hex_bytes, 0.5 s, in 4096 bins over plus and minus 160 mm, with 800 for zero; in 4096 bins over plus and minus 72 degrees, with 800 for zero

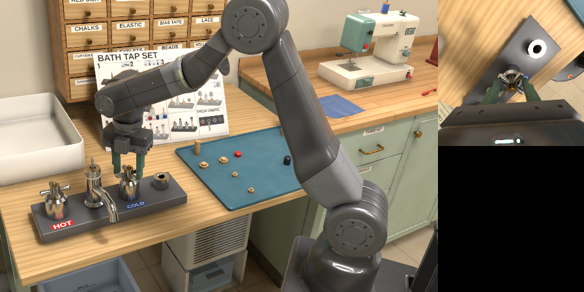R -167 652 943, 0 100 0, 97 0 -24, 48. Camera 760, 5 51 86, 100 -9 0

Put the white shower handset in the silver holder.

83482069A8008008008F2
